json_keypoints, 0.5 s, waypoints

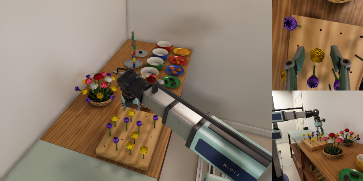R 395 582 92, 31 6 -95, 20 -98 0, 52. Camera -258 335 773, 73 25 -64, 33 -94 1
{"arm": {"points": [357.5, 574.1, 205.6, 387.7, 616.9, 91.8, 402.3, 546.9, 91.8]}}

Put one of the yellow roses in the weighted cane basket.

{"arm": {"points": [351.9, 574.5, 164.8, 382.0, 617.7, 51.1, 396.8, 547.7, 51.0]}}
